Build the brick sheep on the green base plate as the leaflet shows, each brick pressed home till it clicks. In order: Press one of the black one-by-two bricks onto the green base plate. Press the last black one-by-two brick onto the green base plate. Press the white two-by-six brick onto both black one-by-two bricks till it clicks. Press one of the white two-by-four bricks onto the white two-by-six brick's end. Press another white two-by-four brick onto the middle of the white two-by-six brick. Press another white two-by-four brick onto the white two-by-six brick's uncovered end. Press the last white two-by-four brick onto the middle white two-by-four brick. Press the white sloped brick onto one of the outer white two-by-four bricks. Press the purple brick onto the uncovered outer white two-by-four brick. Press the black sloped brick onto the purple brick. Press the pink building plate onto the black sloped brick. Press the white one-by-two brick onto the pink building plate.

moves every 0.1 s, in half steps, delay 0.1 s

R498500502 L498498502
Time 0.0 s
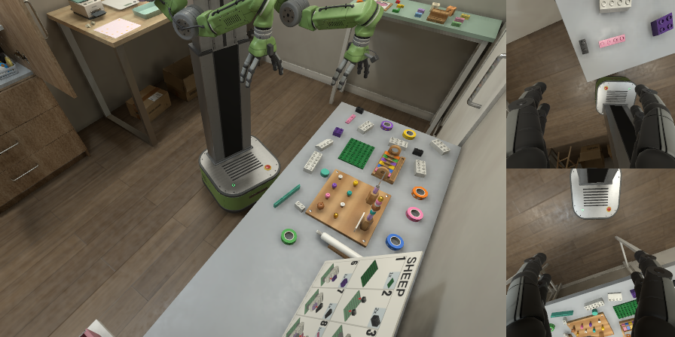C549 R509645490500600500584500554126t518426647i518574647m482574647r482426647e444610521 L601663512500600500416500446126t518574647i518426647m482426647r482574647e543617562

R498494502 L498494502
R498482502e500484500 L498482502e500484500
R498472502e500474500 L498472500e500472500
R498474502e500476500 L498474500e500474500
Re500486500 L498488502
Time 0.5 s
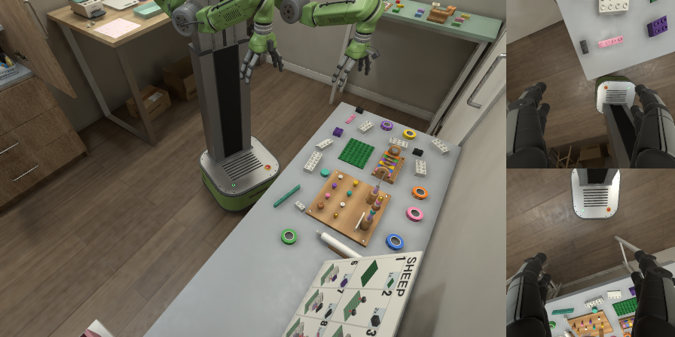C549 R509640490500600500584500554126t518426647i518574647m482574647r482426647e444605521 L601659512500600500416500446126t518574647i518426647m482426647r482574647e544612562

hold
hold
hold
hold
R494504479500496500500 L502502498500516500500t500497500i500503500m500503500r500497500
R489512455500492500500 L505506494500534500500t500492500i500509500m500509500r500491500
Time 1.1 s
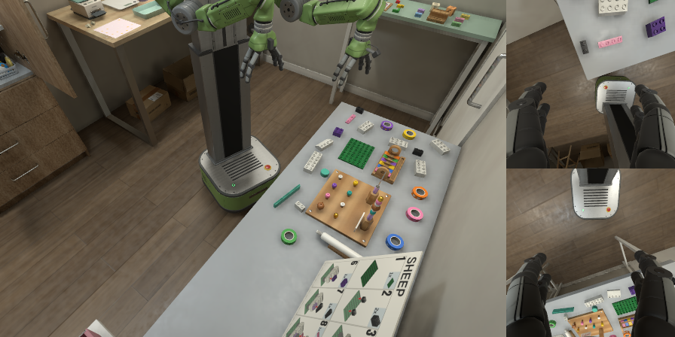C549 R509640490500600500584500554126t518426647i518574647m482574647r482426647e444605521 L601658512500600500416500446126t518574647i518426647m482426647r482574647e543612562

R486520430500490500500e521520488 L509508491500550500500t500488500i500512500m500512500r500488500e504502496
R484524412500488500500 L511510487500560500500t500490500i500511500m500511500r500489500
R481526401498486500500 L514512485500566500500t500492500i500511500m500511500r500489500
R475526399498486500500 L514514483498570500500t500494500i500511500m500511500r500489500
R463520401498488500500 L514514485498572500500t500495500i500511500m500511500r500489500
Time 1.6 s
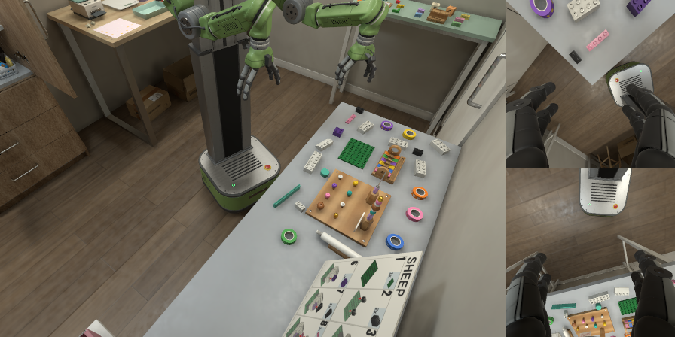C549 R505646467500600501577500563126t518426647i518574647m482574647r482426647e452609515 L604662509500600500400500498100t518559647i518443647m482443647r482557647e547614558

R450514406498490500500 L511512487500572500500t500494500i500511500m500511500r500489500
R435508414 L511510487500570500500t500493500i500511500m500511500r500489500
R422500423 L512512485500570498500t500492500i500511500m500511500r500489500
R411494436496502500500 L514512485498570498500t500491500i500512500m500512500r500488500
R403488445496506500500 L513512487498572500500t500491500i500512500m500512500r500488500
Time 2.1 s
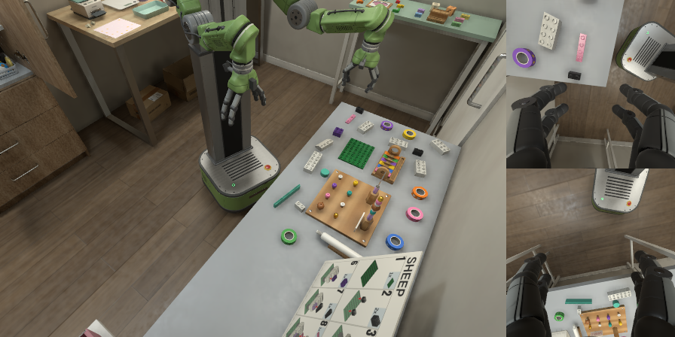C549 R488649443500600501574499568126t518426647i518574647m482574647r482426647e453609508 L608666504500600500421500562072t518548647i518460647m482460647r482540647e552617554

R400484457498508502500 L513512487500572500500t500491500i500512500m500512500r500488500
R397482466500510502500 L514512485500572500500t500491500i500511500m500511500r500489500
R394484474500510502500 L514512485500570500500t500488500i500506500m500506500r500494500
R392488480498508502500 L513512487500570500500t500488500i500504500m500504500r500496500
R390490490498506502500 L513512487498572500500t500497499i500506499m500506499r500494499
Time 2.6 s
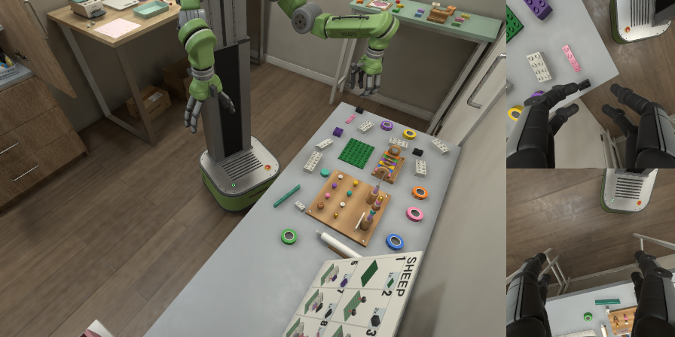C549 R463646433501600501578499562126t518426647i518574647m482574647r482426647e450606505 L612669501499600500471500596044t518534647i518474647m482474647r482526647e555619551

R390492498500506502500 L514512485498572500500t500488496i500521493m500521493r500479493
R389496506500506502500 L514512485500572498500t500496500i500499500m500499500r500501500
R390500512500504502500 L514514485500570498500t500490498i500508497m500508497r500492497
R391504522500504502500 L511514487498564500500t500501502i500489503m500489503r500511503
R394506531 L511516489498558500500t500502501i500493502m500493502r500507502
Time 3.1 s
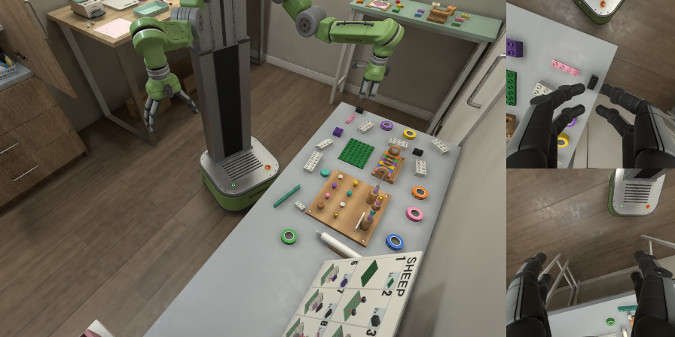C549 R430645433501600500581499558126t518426647i518574647m482574647r482426647e444603506 L616674496499600500544500590020t518520645i518485644m482485644r482515644e560621547

R397510539e493498505 L509520493500544500500e509522491
R402512550 L504520496500528500500
R413516563500502502500 L502512498500514498500
R425522576
R444528590500502502500
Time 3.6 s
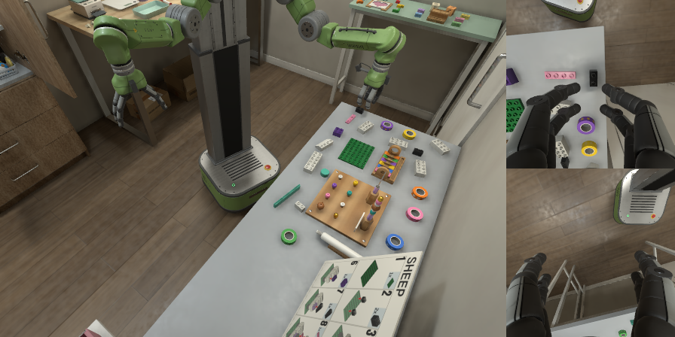C549 R404649446501600500582499557126t518426647i518574647m482574647r482426647e442604512 L618678494500600501568500573031t518524646i518477647m482477647r482523647e561624545

R461530598
R481532602502502502500
R496534606
R506536607502502502500
R511536604502502500500
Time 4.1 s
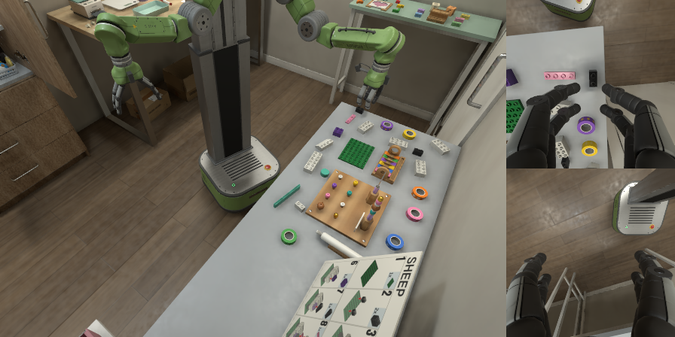C549 R397657471500600499583500556126t518426647i518574647m482574647r482426647e451607523 L618678494500600501568500573031t518524646i518477647m482477647r482523647e561624545

R511538600502502500500
R510540592502502500500 L498498502
R506538569
R503532543
R502520520
